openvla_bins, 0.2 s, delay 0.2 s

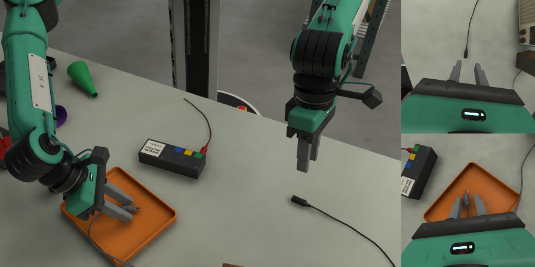R -148 146 812, 62 53 58, 11 68 -73, 30. L 198 48 771, 5 84 54, -56 47 -69, 32. Camera 683, 0 -73 -69

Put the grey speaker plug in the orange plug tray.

118 110 109 128 128 128 70 128 128 128 128 128 128 75
